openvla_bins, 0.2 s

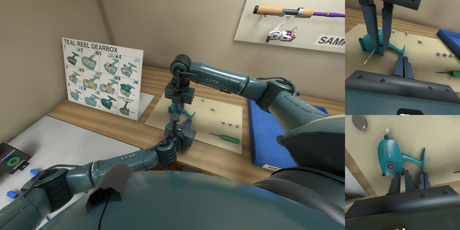R 28 -23 586, 0 66 75, 93 28 -24, 12. L 70 31 573, 43 -40 81, 89 34 -30, 2. Base. Head -20 49. Camera 479, 0 -66 -75

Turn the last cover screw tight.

128 127 127 128 128 128 48 128 128 128 128 128 128 7 128 128 128 128 128
